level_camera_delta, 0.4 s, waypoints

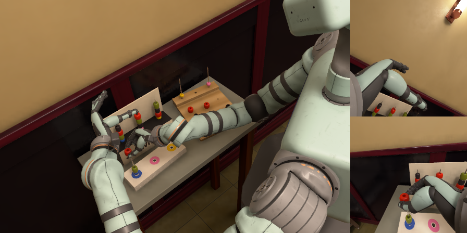R -242 803 626, -68 65 -34, -44 0 90, 9, tips 15 23 104, 14 52 106, 6 38 53. L -211 560 594, 54 4 84, 82 19 -54, 81, tips 13 10 103, 18 -89 104, 3 -89 105. Camera 962, -9 72 69, 99 12 0

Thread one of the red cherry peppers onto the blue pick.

R499521502500500500491t501515496i502484494m500500500 L500500500500500500500
